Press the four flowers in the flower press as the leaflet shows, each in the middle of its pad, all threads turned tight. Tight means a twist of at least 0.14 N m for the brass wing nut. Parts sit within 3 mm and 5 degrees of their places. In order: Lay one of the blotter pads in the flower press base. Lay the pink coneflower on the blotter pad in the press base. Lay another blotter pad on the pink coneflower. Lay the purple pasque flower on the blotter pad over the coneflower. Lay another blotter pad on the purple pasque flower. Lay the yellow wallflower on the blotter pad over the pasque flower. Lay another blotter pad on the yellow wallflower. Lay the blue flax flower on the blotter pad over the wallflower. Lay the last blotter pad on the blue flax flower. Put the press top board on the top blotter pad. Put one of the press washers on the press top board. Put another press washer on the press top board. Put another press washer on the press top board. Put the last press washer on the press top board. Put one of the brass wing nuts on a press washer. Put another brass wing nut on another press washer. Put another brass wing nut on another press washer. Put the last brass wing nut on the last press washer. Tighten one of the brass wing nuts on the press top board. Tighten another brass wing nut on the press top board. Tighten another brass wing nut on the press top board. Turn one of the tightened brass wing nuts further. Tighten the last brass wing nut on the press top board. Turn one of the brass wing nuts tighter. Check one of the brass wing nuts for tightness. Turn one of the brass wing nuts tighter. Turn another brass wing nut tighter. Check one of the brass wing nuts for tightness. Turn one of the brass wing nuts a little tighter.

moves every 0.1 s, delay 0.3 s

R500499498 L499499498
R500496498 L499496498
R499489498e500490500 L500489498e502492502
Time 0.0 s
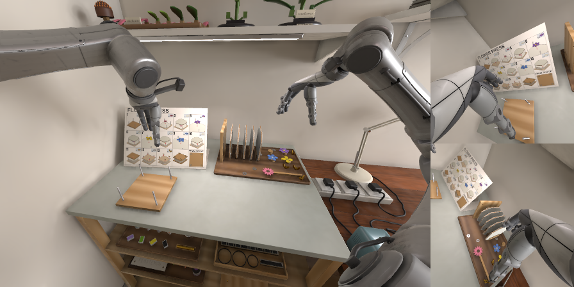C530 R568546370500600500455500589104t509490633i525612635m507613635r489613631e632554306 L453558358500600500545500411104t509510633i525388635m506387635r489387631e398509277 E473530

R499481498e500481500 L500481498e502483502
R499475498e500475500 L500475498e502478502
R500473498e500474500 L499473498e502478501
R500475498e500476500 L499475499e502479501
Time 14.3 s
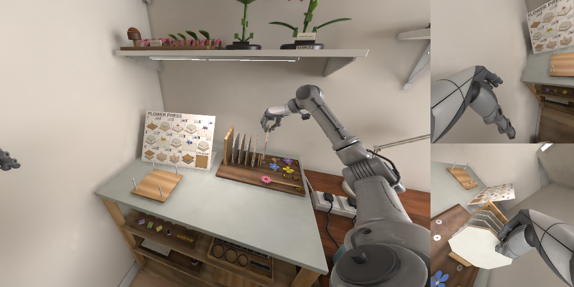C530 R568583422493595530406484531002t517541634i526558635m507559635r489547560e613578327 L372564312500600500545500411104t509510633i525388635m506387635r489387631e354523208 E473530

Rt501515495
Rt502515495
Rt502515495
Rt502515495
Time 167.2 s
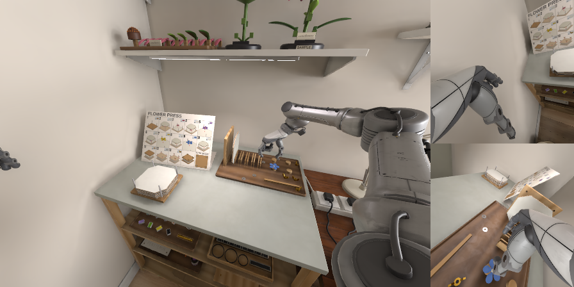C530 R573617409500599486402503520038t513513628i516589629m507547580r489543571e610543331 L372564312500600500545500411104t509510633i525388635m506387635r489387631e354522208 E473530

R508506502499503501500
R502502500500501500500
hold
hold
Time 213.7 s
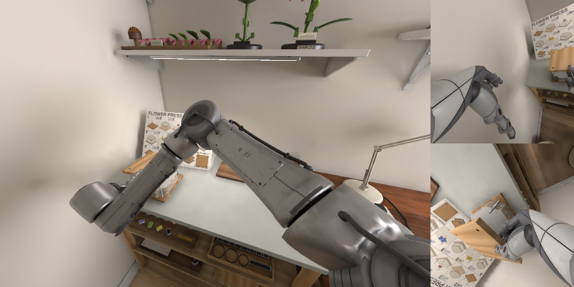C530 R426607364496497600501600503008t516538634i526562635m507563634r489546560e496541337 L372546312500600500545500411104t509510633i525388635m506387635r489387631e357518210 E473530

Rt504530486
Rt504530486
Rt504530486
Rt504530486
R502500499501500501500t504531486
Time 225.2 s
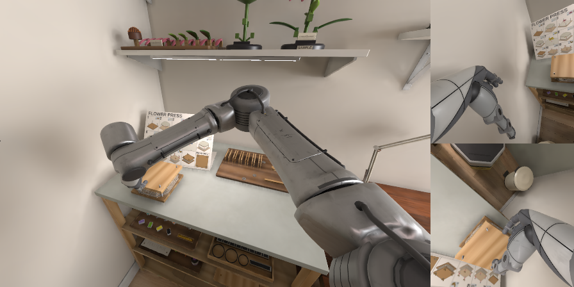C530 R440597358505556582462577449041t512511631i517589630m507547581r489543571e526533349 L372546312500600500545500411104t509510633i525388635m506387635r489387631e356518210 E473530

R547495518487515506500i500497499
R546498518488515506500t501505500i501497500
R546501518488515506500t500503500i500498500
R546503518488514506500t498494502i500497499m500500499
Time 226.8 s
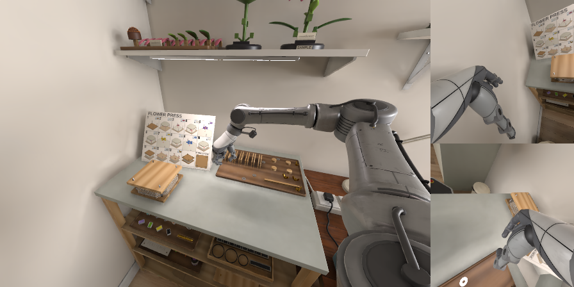C530 R514609385516598510405518474016t516528622i517574624m507547580r489544571e598540339 L372546312500600500545500411104t509510633i525388635m506387635r489387631e356518210 E473530

R531527512490512505500e504515499
R527525510491511505500
R520521507493509504500
R515516505494507503500
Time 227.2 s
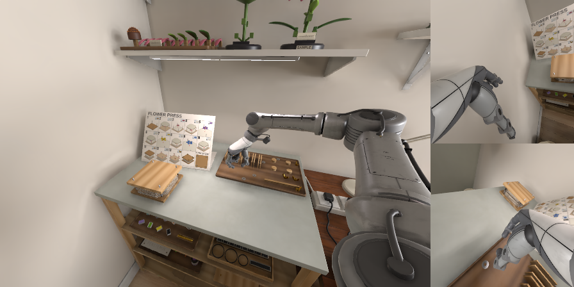C530 R530620391507599490400506492016t516528622i517574624m507547580r489544571e604545336 L372546312500600500545500411104t509510633i525388635m506387635r489387631e356518210 E473530

R509511503496505502500
R505506501
R502502499500501500500
hold
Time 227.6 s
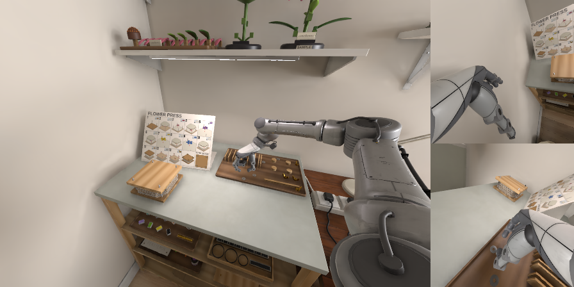C530 R537629394499598479400500504017t516528622i517574624m507547580r489544571e605550336 L372545312500600500545500411104t509510633i525388635m506387635r489387631e356518210 E473530

hold
R500499499
hold
hold
hold
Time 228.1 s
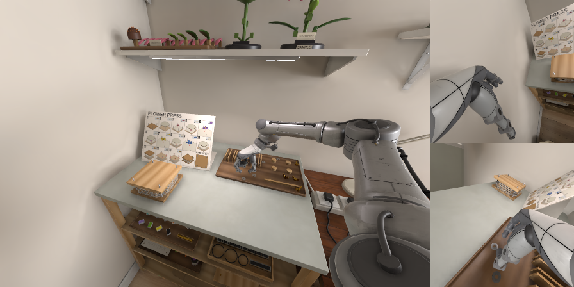C530 R538630394498598478400500506017t516528622i517574624m507547580r489544571e605552336 L372546312500600500545500411104t509510633i525388635m506387635r489387631e356518210 E473530

hold
hold
R499499498
hold
R499499499
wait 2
R500501498
R499503496
R498507495
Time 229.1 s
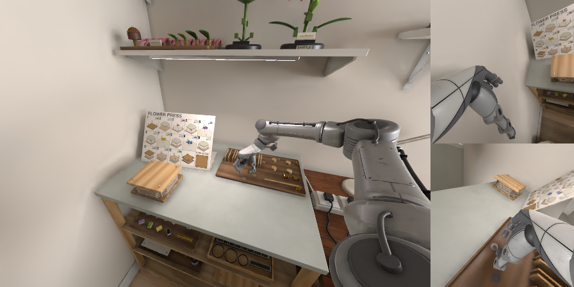C530 R538630394498598478400500506017t516528622i517574624m507547580r489544571e605552336 L372546312500600500545500411104t509510633i525388635m506387635r489387631e356518210 E473530

R498509495
R499511495
R499511495500500499500
R499510497
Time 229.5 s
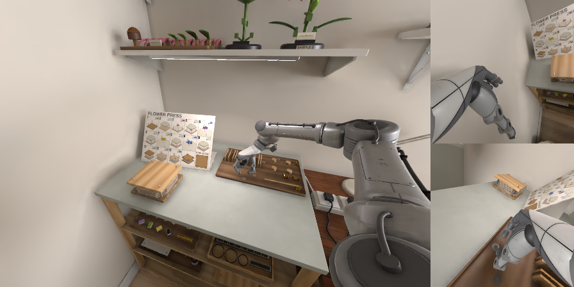C530 R537632393498598478400500506017t516528622i517574624m507547580r489544571e605552336 L372546312500600500545500411104t509510633i525388635m506387635r489387631e356518210 E473530

R499508498
R500505499
R500503499
hold
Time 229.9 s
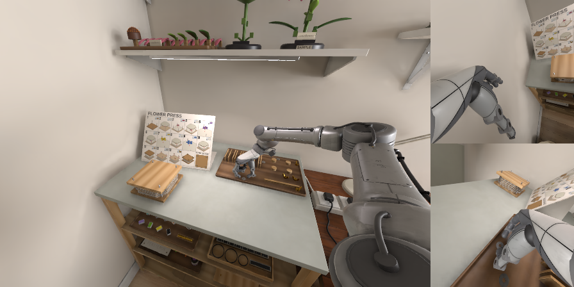C530 R537637392499598478400501506017t516528622i517574624m507547580r489544571e605554336 L372546312500600500545500411104t509510633i525388635m506387635r489387631e356518210 E473530

R501501499
Ri500501501
R501501499500500500500
Rt500501501i500499501
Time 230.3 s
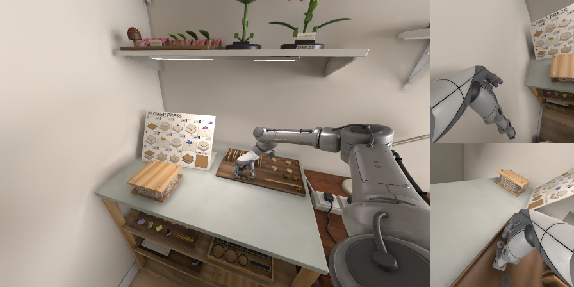C530 R537638392499598478400500506016t516528622i518573623m507547580r489544571e605555336 L372546312500600500545500411104t509510633i525388635m506387635r489387631e356518210 E473530

Rt500504501i500496501
hold
Rt501505500i501495500
Rt501506500i501495500
Ri501495500
Rt501505500i500495500
Rt501505500i500495500
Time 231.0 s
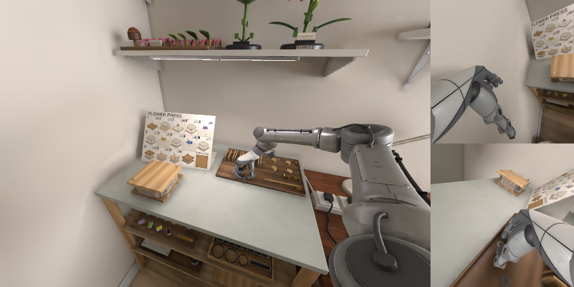C530 R537638392499598479400500506011t516531623i518570624m507547580r489544571e605555336 L372546312500600500545500411104t509510633i525388635m506387635r489387631e356518210 E473530

Rt501505500i500496500
Rt500502499i500499499
Rt500505498i500496498m500500498r500500498
Rt500507497i501493496m500500496r500500497
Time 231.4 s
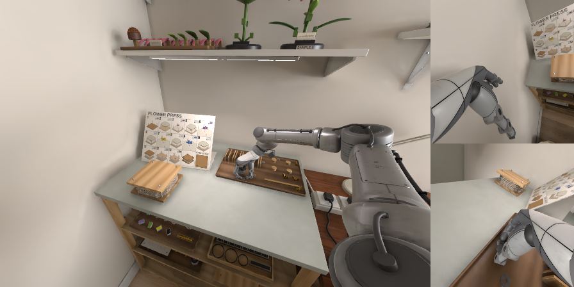C530 R537638392499598478400500506003t517536622i519565624m507547580r489544571e605555336 L372546312500600500545500411104t509510633i525388635m506387635r489387631e356518210 E473530

Rt500508498i501492497r500500497
Rt500508497m500500497r500500497
Rt500508497m500500497r500500497
Rt500508497m500500497r500500497
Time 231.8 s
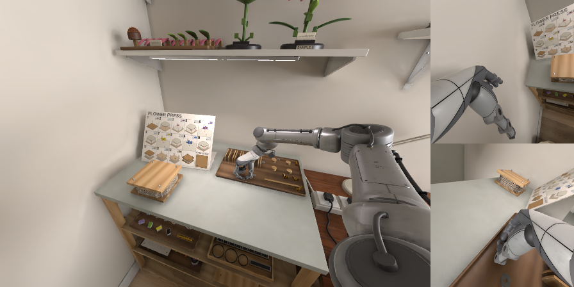C530 R537638392499598478400500506003t517537622i519565623m507547578r489544569e605555336 L372546312500600500545500411104t509510633i525388635m506387635r489387631e356518210 E473530

hold
R501500499t500508498m500500497r500501497
R501499499
R501497499t500508498m500500497r500501497
R501494499t500508497m500500497r500501497
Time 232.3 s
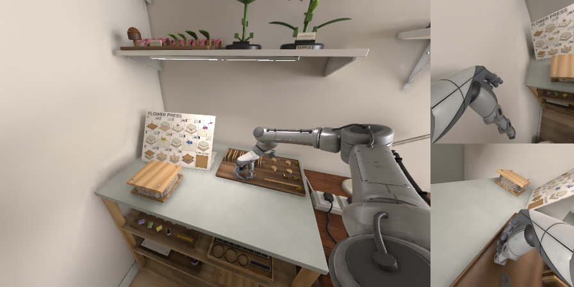C530 R537638392499598478400500506003t517536622i519565623m507547574r489544565e605555336 L372546312500600500545500411104t509510633i525388635m506387635r489387631e356518210 E473530

R500489499t500505498i501495498
R500485498t500503498i501497498m500501499r500501499
R500483498t500503499m500501501r500500502e499492501
R500483499t500503499m500500502e498491501
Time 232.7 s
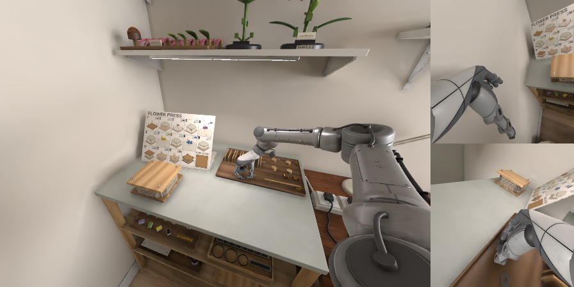C530 R537637392499598478400500506003t517537623i519565624m507547570r489545562e605555336 L372546312500600500545500411104t509510633i525388635m506387635r489387631e356518210 E473530

R500486499t500504499i500497499m500500502r500500502
R500490499
R500494499
hold
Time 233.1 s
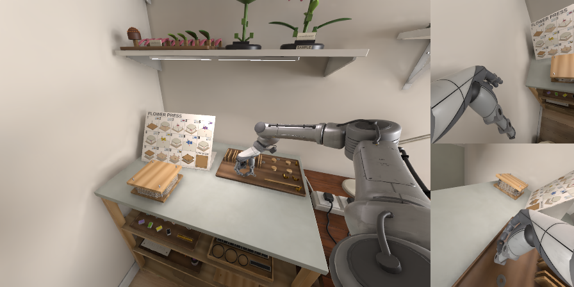C530 R537631392499598478400500506004t517536622i519565623m507548570r489545562e606551335 L372545312500600500545500411104t509510633i525388635m506387635r489387631e356518210 E473530

hold
hold
R494497500500501500500
R488494501499503499500
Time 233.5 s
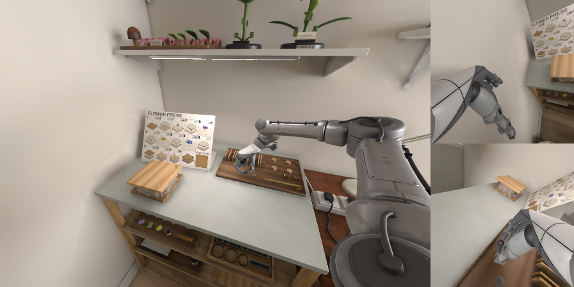C530 R537628392499598478400500506003t517537622i518565624m507548571r489546563e606550335 L372545312500600500545500411104t509510633i525388635m506387635r489387631e356518210 E473530

R477490502499506498500
R467486503498508498500
R458482504498510498500
R452481506498512497500
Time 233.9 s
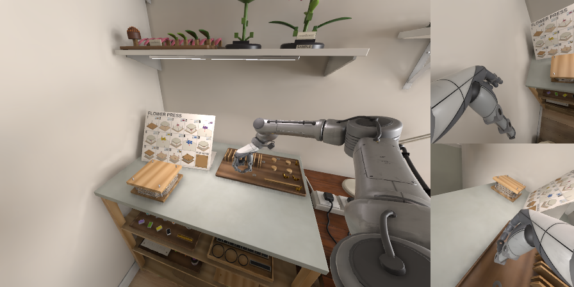C530 R533627392499597477400501509003t517537622i518565624m507548571r489546563e605550336 L372545312500600500545500411104t509510633i525388635m506387635r489387631e356518210 E473530

R450481507499513497500t500504499i501496499m500500501r500499501e471489516
R449481507499514497500t500504498i501495498
R449482507499514498500t500505498i501494497m500500499r500500499
R449484507500513498500t500506498m500500498r500501498
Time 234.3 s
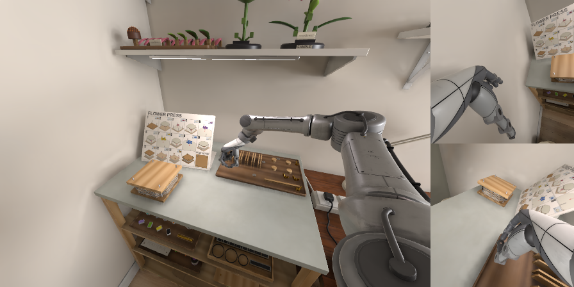C530 R515620395500597474403506524003t517537622i518565624m507548571r489546563e598548340 L372545312500600500545500411104t509510633i525388635m506387635r489387631e356518210 E473530

R449485507500513498500t500507498i501493497m500500497
R448485507501514498500t500508498i501492497r500501498e461490512
R449488506502514499500t500508497m500501498e459489511
R448489506502514499500t500508497
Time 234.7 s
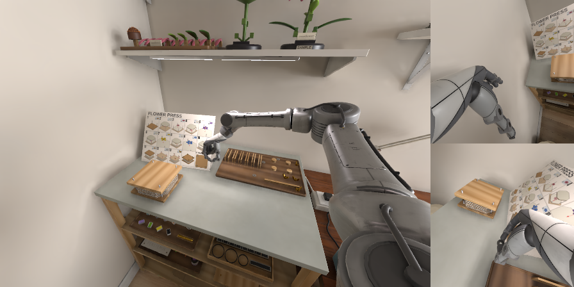C530 R494614398498596472410510542004t517537622i519565624m507548570r489546562e585544346 L372546312500600500545500411104t509510633i525388635m506387635r489387631e356518210 E473530

R448491506502514500500t500508497
R448492505503514500500t500508497
R449495504504514501500t500508497
R448497504504515501500t500508497e452497502
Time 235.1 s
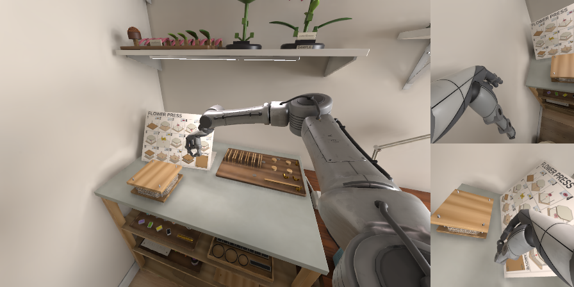C530 R472609401495596474421512560004t517537622i518565624m507549568r489546561e569539350 L372546312500600500545500411104t509510633i525388635m506387635r489387631e356518210 E473530

R448501503504515502500t500508497e450501501
R449504502505514502500t500508497e452504498
R454507501505513503500t500508497
R459508500504512503500t500508497
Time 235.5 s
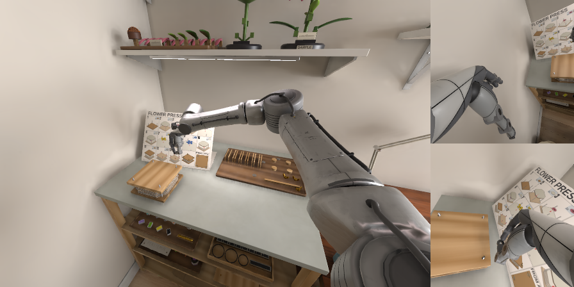C530 R449607404489597479435509575004t517537622i518565624m507549568r489546561e551537352 L372546312500600500545500411104t509510633i525388635m506387635r489387631e356518210 E473530

R468509500503511503500t500508497
R477509499503508502500t500508497i502491496
R486506499502505501500t500508497
R493504499502503501500t499507498i501493497
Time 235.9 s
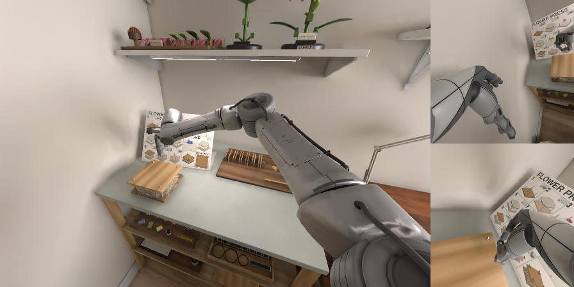C530 R430610404483598486449503586004t517537622i518565624m507549568r489546561e533539351 L372546312500600500545500411104t509510633i525388635m506387635r489387631e356518210 E473530

R498501500t499504499i500495498
Rt499504499i500496498m500499502r500500501
Rt499504499i501496498m500499503r500499502
Rt499504498m500499503r500499503
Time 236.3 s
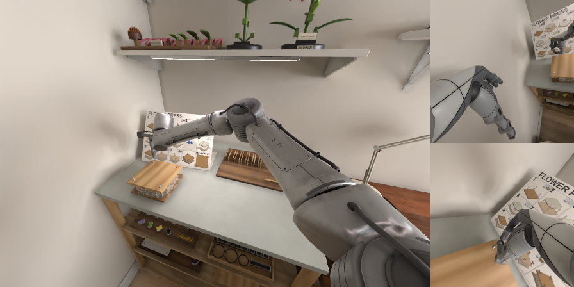C530 R424613405481598490455500589004t517537623i519565624m507549568r489546561e526543350 L372546312500600500545500411104t509510633i525388635m506387635r489387631e357518210 E473530

Rt499504498
Rt499504498m500500501
Rt499504499m500500501
Rt499504499
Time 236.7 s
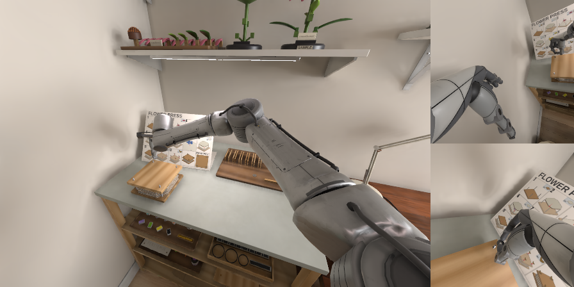C530 R423613405481598491455500589003t517536623i519564624m507548571r489545563e525543350 L372546312500600500545500411104t509510633i525388635m506387635r489387631e356518210 E473530

Rt499504499
Rt499504498
R503499499t499504498
Rt499504498
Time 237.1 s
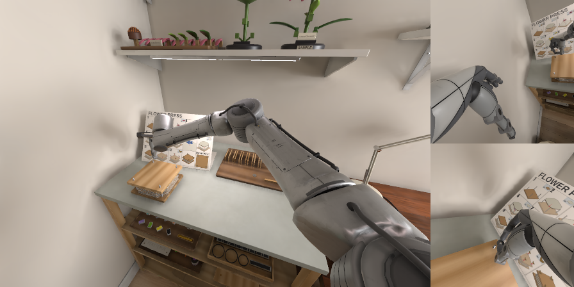C530 R423613405481598491455500589003t517536623i519564624m507548572r489545564e525543350 L372546312500600500545500411104t509510633i525388635m506387635r489387631e356518210 E473530

R503500499t499504499
Rt499504499
Rt499504499
Rt499504499
